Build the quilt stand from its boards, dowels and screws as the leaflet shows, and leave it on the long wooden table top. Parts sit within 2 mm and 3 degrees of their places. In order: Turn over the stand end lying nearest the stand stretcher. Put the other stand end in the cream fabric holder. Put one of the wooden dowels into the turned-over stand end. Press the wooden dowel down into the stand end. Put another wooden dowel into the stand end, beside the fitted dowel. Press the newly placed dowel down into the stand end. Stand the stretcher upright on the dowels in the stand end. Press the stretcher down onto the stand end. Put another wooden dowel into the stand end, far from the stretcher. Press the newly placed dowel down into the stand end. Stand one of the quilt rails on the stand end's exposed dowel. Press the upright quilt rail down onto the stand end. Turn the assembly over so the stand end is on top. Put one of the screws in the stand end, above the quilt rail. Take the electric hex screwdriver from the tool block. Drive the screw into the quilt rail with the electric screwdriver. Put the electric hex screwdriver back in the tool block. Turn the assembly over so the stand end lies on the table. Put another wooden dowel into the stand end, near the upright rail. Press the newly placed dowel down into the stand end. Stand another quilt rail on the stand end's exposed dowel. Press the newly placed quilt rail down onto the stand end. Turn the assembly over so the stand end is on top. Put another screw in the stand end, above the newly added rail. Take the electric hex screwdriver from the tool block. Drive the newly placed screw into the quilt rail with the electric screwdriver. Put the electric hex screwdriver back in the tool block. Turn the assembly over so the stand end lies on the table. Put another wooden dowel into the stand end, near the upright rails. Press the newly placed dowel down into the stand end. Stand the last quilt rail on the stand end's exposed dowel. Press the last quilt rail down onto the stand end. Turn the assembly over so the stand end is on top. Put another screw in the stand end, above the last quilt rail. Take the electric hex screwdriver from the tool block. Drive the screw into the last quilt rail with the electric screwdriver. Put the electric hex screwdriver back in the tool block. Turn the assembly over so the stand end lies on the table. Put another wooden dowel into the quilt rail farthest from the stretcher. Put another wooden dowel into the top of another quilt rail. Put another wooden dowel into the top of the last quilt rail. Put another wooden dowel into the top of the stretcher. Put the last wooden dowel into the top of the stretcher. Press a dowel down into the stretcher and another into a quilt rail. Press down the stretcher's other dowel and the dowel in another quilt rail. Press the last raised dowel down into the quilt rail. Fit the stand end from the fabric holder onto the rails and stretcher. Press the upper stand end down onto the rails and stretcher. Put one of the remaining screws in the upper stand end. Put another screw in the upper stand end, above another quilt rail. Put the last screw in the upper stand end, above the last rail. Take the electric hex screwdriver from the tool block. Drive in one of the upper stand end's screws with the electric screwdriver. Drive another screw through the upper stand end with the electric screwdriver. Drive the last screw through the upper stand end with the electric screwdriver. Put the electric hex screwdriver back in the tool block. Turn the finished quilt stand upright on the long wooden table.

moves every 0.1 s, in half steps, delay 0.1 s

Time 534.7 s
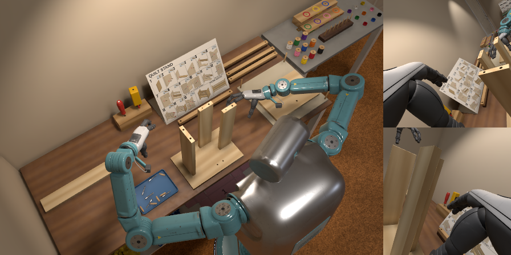C559 R553839477449579465414455525096t515488623i521606624m504606625e665793474 L460787409516592535480537409096t515512623i521395625m504394625e456805326

Le505474466
Le505464466
Le507468466
Le507474470
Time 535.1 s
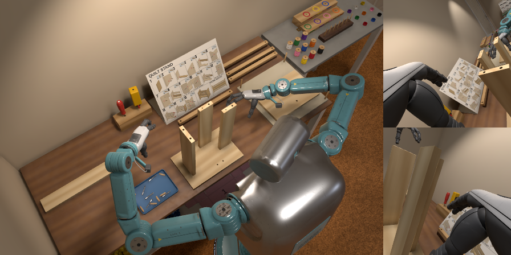C559 R553839477449579466414455525096t515488623i521606624m504607625e665793474 L460787409516592534480537409096t515512623i521395625m504394625e457799320

Le506476476
Le506478478
Le506478480
R500498500502498502500t500509501i500492501m500496500 L494500499500498500500
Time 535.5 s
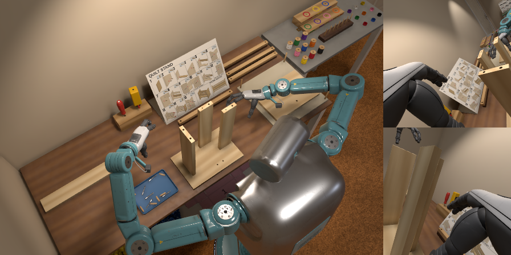C559 R553839477449579465414455525096t515488623i521606624m504607625e665793474 L460787409516592534480537409096t515512623i521395625m504394625e458794316

R500492498507494509500t500514501i500486501m500490500 L475500506504490500500
R500486496515488515500t500516501i500485501m500487500 L454500516506480501500
R503480492522484524500t500513500i500488500m500488500 L434498522510470501500
R505474492529480531500t500513500i500488500m500488500 L418498525512464503500
